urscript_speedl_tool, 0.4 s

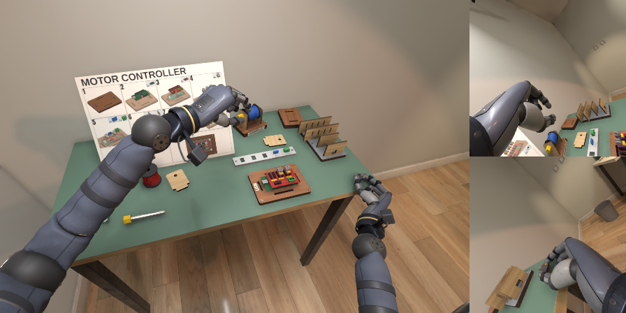R 390 540 435, -20 2 98, 98 0 20, 6, tips 17 32 124, 15 61 125, 7 45 63, -10 43 56, -22 42 51. L 21 317 452, 58 65 50, -49 76 -42, 5, tips 15 -32 124, 15 -62 126, 6 -44 74, -10 -40 66, -21 -39 60. Base. Head -14 46. Camera 558, 0 71 70, 100 0 0

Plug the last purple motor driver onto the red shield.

speedl(in_tool([-0.001, -0.001, 0.001, 0.00, 0.00, 0.00]), a=5) # right
rq_move(255) # right
set_thumb([-0.003, -0.001, 0.001]) # right
set_index([0.000, 0.000, 0.000]) # right
set_middle([0.000, 0.000, 0.000]) # right
set_ring([0.000, 0.000, 0.000]) # right
set_little([0.000, 0.000, 0.000]) # right
speedl(in_tool([0.000, 0.000, 0.000, 0.00, 0.00, 0.00]), a=5) # left
rq_move(240) # left
set_thumb([0.000, 0.000, 0.000]) # left
set_index([0.000, 0.000, 0.000]) # left
set_middle([0.000, 0.000, 0.000]) # left
set_ring([0.000, 0.000, 0.000]) # left
set_little([0.000, 0.000, 0.000]) # left
set_base([0.000, 0.000, 0.000])
set_head([0.00, 0.00])
